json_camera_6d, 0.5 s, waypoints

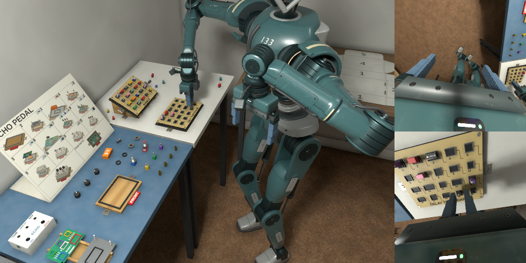R -33 -135 1574, 4 76 64, 34 -62 71, 19. L 150 -6 938, 4 77 64, -68 -45 58, 110. Base. Camera 1817, -4 -76 -65
{"right": {"position": [-0.033, -0.135, 1.574], "rotation": [-0.940, -0.189, 0.285, 0.339, -0.618, 0.709], "gripper": 0.019}, "left": {"position": [0.150, -0.006, 0.938], "rotation": [-0.729, 0.463, -0.505, -0.684, -0.447, 0.577], "gripper": 0.110}, "base": [0.000, 0.000, 0.000]}

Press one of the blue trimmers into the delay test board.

{"right": {"position": [-0.103, -0.211, 1.616], "rotation": [-0.987, -0.072, 0.146, 0.158, -0.647, 0.746], "gripper": 0.019}, "left": {"position": [0.151, -0.006, 0.938], "rotation": [-0.728, 0.463, -0.505, -0.684, -0.447, 0.577], "gripper": 0.110}, "base": [0.000, 0.000, 0.000]}
